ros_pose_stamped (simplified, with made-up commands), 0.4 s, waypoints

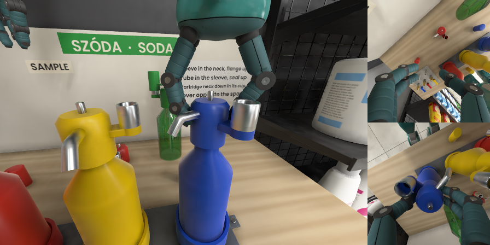R 367 -38 247, 0 1 -100, 20 98 1, 41, tips 0 -29 144, 12 29 146, -12 30 146. L 517 335 361, -1 0 -100, -50 -87 0, 40, tips 0 29 145, 12 -28 146, -12 -28 146. Base. Camera 200 -1 300, 93 -1 -37, -1 -100 0
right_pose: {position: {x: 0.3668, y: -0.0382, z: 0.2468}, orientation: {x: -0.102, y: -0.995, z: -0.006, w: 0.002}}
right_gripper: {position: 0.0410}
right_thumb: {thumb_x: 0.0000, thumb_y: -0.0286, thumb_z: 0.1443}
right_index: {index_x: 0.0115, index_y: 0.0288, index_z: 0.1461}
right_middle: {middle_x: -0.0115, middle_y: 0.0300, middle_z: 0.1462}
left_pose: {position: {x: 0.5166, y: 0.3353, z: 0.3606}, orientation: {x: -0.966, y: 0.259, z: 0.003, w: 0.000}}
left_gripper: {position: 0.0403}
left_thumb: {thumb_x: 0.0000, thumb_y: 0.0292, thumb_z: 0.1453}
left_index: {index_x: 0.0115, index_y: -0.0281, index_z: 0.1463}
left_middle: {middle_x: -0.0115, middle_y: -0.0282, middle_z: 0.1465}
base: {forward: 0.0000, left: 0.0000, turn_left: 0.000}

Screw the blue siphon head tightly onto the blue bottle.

right_pose: {position: {x: 0.3662, y: -0.0393, z: 0.2431}, orientation: {x: -0.512, y: -0.859, z: -0.002, w: 0.006}}
right_gripper: {position: 0.0260}
right_thumb: {thumb_x: 0.0000, thumb_y: 0.0002, thumb_z: 0.1334}
right_index: {index_x: 0.0115, index_y: 0.0058, index_z: 0.1391}
right_middle: {middle_x: -0.0115, middle_y: 0.0049, middle_z: 0.1382}
left_pose: {position: {x: 0.5171, y: 0.3351, z: 0.3607}, orientation: {x: -0.966, y: 0.259, z: 0.003, w: 0.001}}
left_gripper: {position: 0.0404}
left_thumb: {thumb_x: 0.0000, thumb_y: 0.0290, thumb_z: 0.1453}
left_index: {index_x: 0.0115, index_y: -0.0275, index_z: 0.1462}
left_middle: {middle_x: -0.0115, middle_y: -0.0276, middle_z: 0.1464}
base: {forward: 0.0001, left: -0.0002, turn_left: 0.000}
